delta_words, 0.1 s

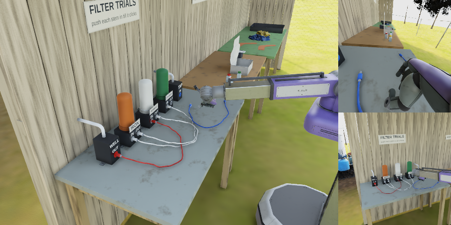R 221 772 1482, -31 87 39, 78 -1 63, 18, tips 17 22 104, 17 74 105, 7 36 86, -9 31 79, -18 32 70. Base. Camera 837, 0 48 88, 100 1 0

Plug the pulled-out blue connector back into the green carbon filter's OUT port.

R left 1 down 1 away 1 tipaway 0 close 1t500500500i500499500m500500500r500500499l500500501 B545518499
